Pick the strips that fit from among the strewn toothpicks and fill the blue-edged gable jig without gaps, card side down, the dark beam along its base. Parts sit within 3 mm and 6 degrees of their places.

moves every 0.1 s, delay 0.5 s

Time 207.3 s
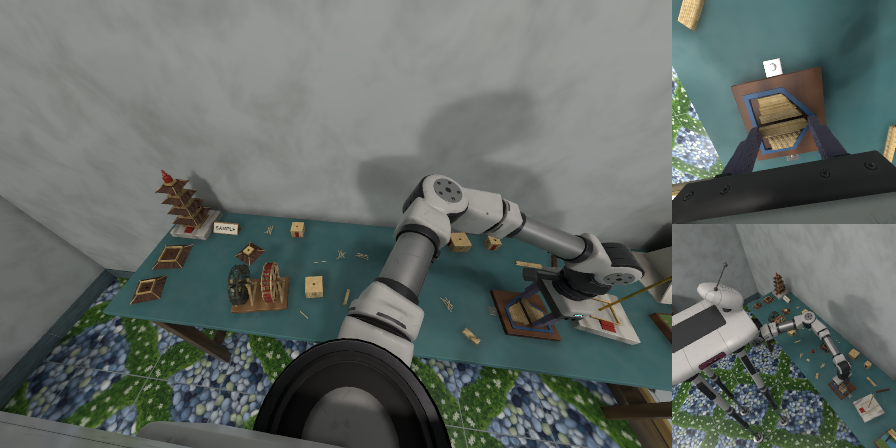C548 R629650310500600501509499600065e543571327

R465501528
R469504524
R479510517
R489517509
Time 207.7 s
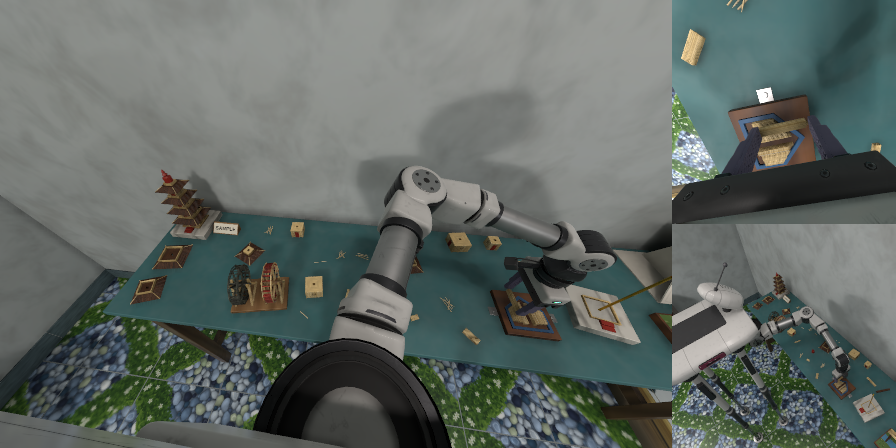C548 R618650319500600501509499600065e532570332

R496520503
R499517501
R500510500
R500504500
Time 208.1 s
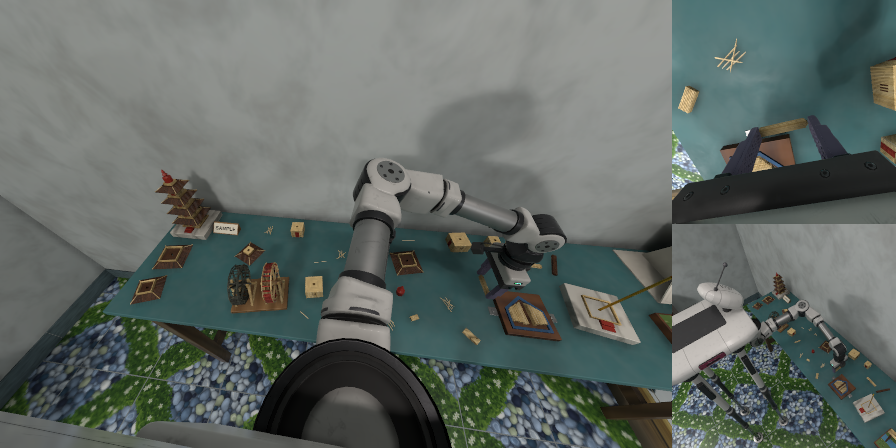C548 R605651329500600501509499600065e519569336

hold
hold
R500500500500500499513
hold
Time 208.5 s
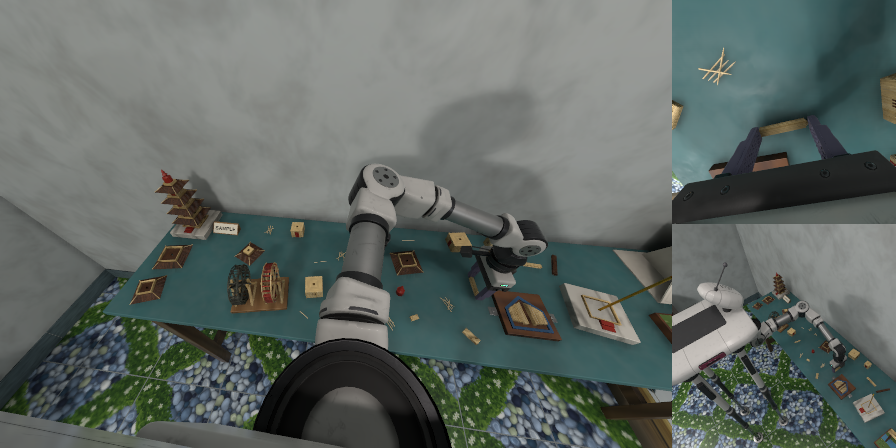C548 R604658330499600501509499600065e519573336

hold
hold
hold
hold
hold
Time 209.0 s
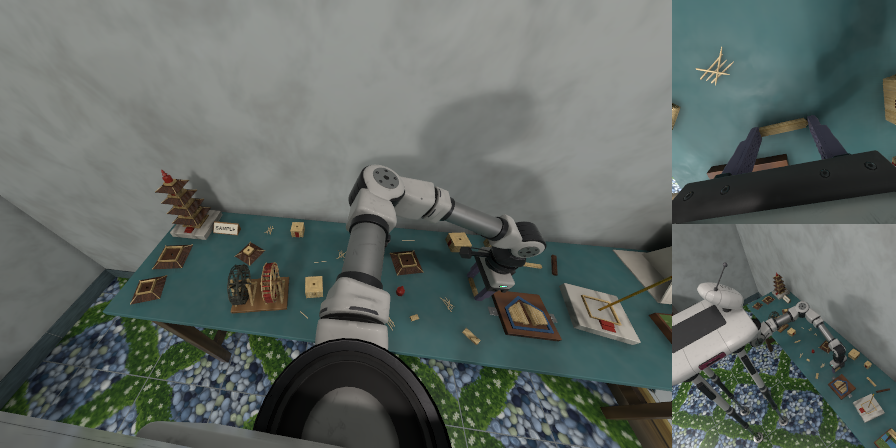C548 R604658330500600501509499600065e518573336

hold
R500489500
R501478499500502500500
R508476494500514500500
R517482487500527501500
R523491482500536501500
